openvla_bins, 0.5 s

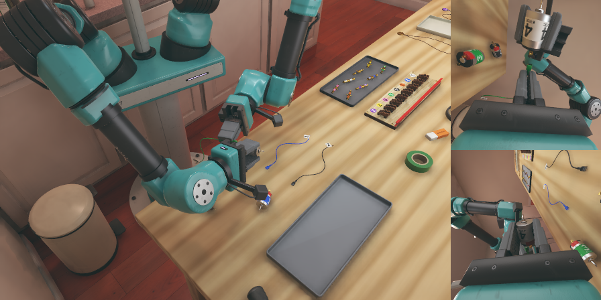R 58 3 776, 66 -41 62, 7 86 50, 27. L 4 -31 821, -39 76 -52, -22 -63 -75, 3. Camera 1445, -6 -69 -72

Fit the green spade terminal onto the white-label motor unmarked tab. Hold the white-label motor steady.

128 128 128 128 128 128 1 131 131 126 136 127 121 1
